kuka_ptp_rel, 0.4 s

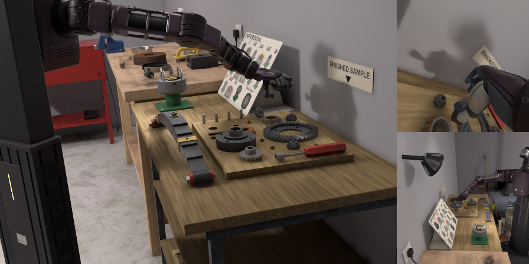R joints 73 58 -105 64 27 -67 113, 538 -559 114, 12 -38 -92, 28 -88 40, 31, tips 13 9 91, 13 69 91, 5 36 62, -8 34 55, -18 33 50. Torso joints 748. Base. Camera -918 -1257 514, 77 56 -31, 57 -82 -7

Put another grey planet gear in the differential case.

PTP_REL {A1 -0.06, A2 0.04, A3 0.01, A4 -0.16, A5 0.04, A6 0.23, A7 -0.03}
GRIP(30.8)
SET_base({forward 66.7, left 99.6, turn_left -6.85})
